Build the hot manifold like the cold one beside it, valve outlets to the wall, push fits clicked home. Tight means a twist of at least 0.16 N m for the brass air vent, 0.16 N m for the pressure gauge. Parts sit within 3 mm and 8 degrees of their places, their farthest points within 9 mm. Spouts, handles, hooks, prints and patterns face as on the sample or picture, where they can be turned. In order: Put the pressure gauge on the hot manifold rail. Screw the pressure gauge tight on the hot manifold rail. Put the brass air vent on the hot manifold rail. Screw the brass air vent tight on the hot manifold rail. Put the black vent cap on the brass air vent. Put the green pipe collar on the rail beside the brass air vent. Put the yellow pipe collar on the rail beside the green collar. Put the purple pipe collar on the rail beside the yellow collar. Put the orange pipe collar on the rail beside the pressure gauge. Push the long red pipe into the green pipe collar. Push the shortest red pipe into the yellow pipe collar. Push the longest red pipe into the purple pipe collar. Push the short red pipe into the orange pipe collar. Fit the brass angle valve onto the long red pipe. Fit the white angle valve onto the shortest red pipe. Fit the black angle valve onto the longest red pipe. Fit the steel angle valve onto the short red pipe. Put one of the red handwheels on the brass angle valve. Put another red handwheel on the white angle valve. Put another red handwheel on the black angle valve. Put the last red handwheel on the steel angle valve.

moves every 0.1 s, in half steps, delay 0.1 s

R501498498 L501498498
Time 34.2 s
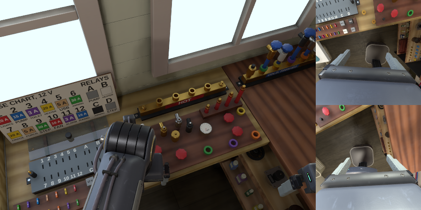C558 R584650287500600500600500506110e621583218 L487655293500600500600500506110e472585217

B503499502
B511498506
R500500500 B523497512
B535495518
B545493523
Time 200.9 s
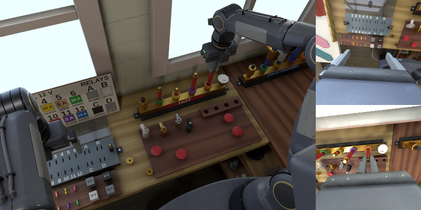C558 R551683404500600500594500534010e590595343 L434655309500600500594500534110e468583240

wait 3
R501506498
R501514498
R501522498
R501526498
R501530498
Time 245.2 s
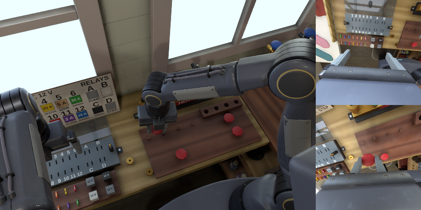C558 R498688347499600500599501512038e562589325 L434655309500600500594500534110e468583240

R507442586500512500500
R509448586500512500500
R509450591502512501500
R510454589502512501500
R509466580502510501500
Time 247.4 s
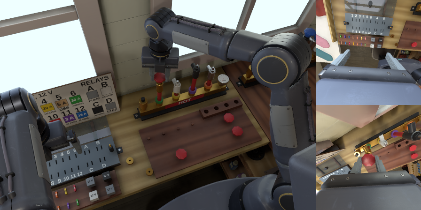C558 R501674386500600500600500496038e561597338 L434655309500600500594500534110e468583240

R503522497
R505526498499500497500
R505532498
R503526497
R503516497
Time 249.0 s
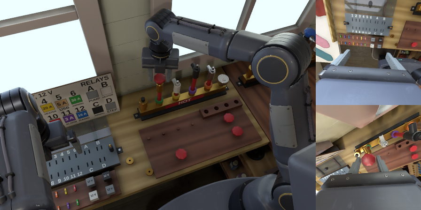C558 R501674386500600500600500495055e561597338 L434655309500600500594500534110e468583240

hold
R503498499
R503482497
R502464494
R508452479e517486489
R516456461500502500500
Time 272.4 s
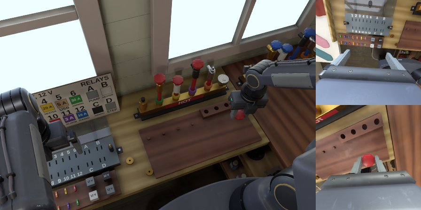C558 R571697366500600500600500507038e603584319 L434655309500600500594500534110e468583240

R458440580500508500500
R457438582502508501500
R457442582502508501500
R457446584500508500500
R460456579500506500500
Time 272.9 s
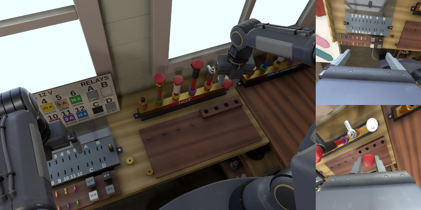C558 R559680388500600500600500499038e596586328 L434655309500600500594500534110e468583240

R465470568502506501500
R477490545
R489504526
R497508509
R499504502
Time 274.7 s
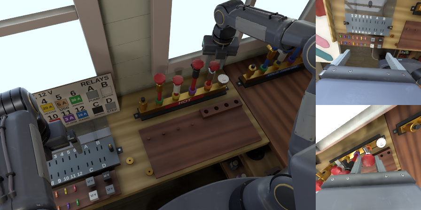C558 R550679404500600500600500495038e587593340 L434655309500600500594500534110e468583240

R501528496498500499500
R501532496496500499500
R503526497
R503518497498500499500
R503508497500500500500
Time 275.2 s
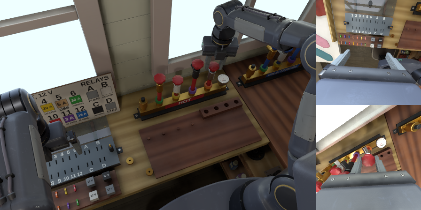C558 R550680404500600500600500495038e586593341 L434655309500600500594500534110e468582240

R503496499
R503494499
hold
hold
hold
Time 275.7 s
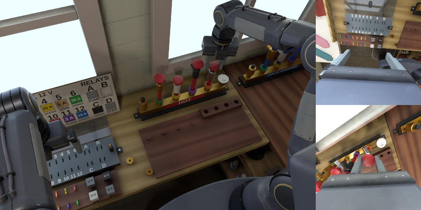C558 R550680404500600499600500495038e586593340 L434655309500600500594500534110e468583240

R501494498500500500522
hold
hold
hold
hold
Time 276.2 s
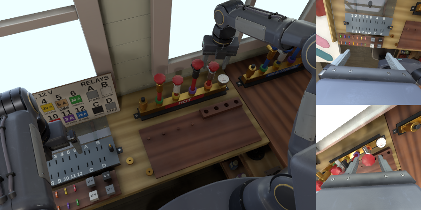C558 R550679404500600500600500495060e586593340 L434655309500600500594500534110e468583240

hold
R503496499
R503480499
R501458496
R501430492502498501500
R502408484500494500500
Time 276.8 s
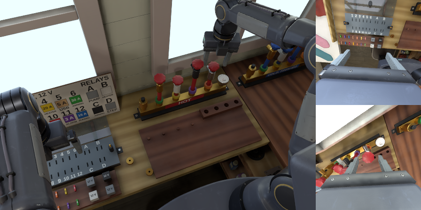C558 R550673404500600499600500495060e587592339 L434655309500600500594500534110e468583240

R502410454500486500500
R502426424500478500500
R504446401500476500500
R505460398500474500500
R503470403500472500500
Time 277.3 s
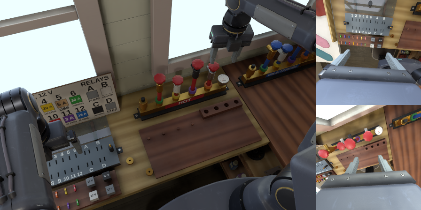C558 R551654387500600500599500512060e595585325 L434655309500600500594500534110e468583240

R503476416498474499500
R502482441498476499500
R503490463498480499500
R501494481500488500500
R502496490500494500500
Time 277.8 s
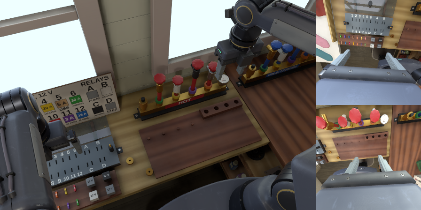C558 R552649370500600500594500533060e604582313 L434655309500600500594500534110e468583240

hold
hold
hold
hold
hold
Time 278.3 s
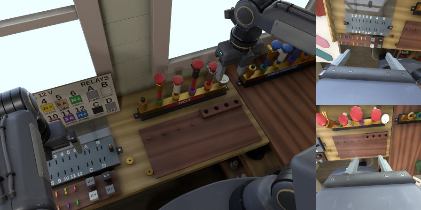C558 R552648370500600500594500534060e604582312 L434655309500600500594500534110e468583240

hold
hold
hold
hold
hold
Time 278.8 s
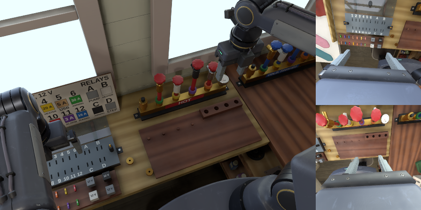C558 R552648370500600500594500534060e604582312 L434655309500600500594500534110e468583240

done
